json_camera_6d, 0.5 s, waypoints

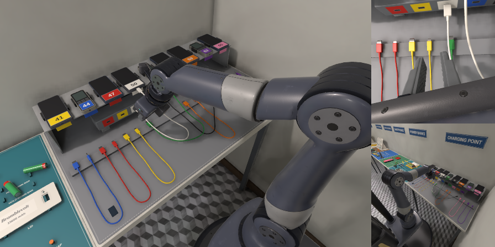R -127 -30 693, -40 36 84, 60 -59 54, 24. Base. Camera 597, -2 -68 -73
{"arm": {"position": [-0.127, -0.030, 0.693], "rotation": [-0.688, -0.725, -0.018, 0.604, -0.587, 0.539], "gripper": 0.024}, "base": [0.000, 0.000, 0.000]}

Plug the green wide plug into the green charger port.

{"arm": {"position": [-0.145, 0.006, 0.770], "rotation": [-0.581, -0.811, 0.069, 0.745, -0.495, 0.448], "gripper": 0.024}, "base": [0.000, 0.000, 0.000]}
